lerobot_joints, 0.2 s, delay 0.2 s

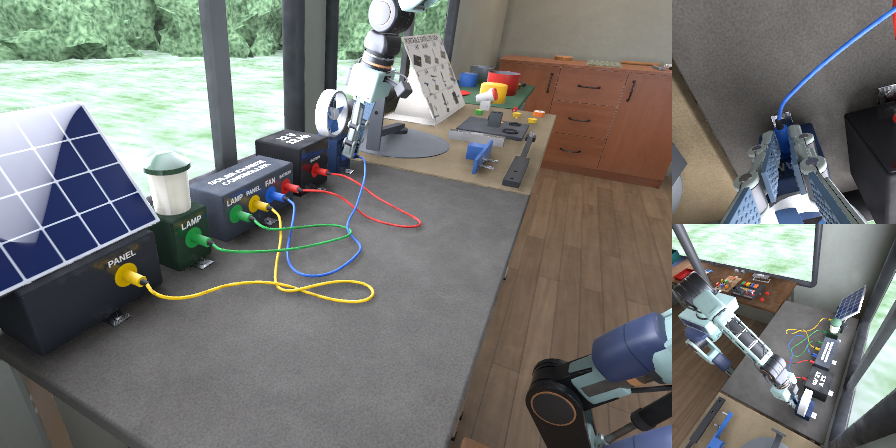R joints 33 57 20 74 -18 39 -11, 667 -220 61, 25 0 -97, -1 100 -1, 12. Torso joints 332. Base. Camera 261 608 338, 42 -79 -46, -87 -48 3
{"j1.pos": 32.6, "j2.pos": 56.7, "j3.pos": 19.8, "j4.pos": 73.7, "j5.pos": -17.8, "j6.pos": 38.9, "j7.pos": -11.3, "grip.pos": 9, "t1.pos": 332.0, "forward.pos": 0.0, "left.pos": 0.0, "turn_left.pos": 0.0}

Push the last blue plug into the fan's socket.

{"j1.pos": 32.6, "j2.pos": 56.8, "j3.pos": 19.8, "j4.pos": 73.5, "j5.pos": -17.7, "j6.pos": 39.6, "j7.pos": -11.4, "grip.pos": 20, "t1.pos": 332.1, "forward.pos": -0.3, "left.pos": 0.0, "turn_left.pos": 0.0}
